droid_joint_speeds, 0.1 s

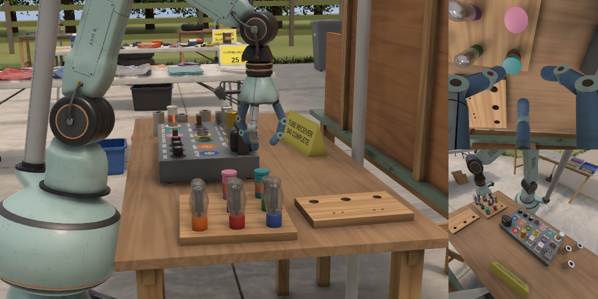R joints 43 2 113 10 58 -89, 288 -255 148, 0 1 -100, 75 66 1, 52, tips 0 -34 146, 29 17 146, -29 17 146. Torso joints 148. Base. Camera -421 -1279 459, 50 83 -26, 85 -52 -2

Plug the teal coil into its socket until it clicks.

[0.05, 0.17, 0.08, 0.04, -0.24, -0.12, 0.63, 0.000, 0.000, 0.000, 0.000, 0.000, 0.000, 0.000, 0.000, 0.000, 0.000, 0.000, 0.000, 0.00]
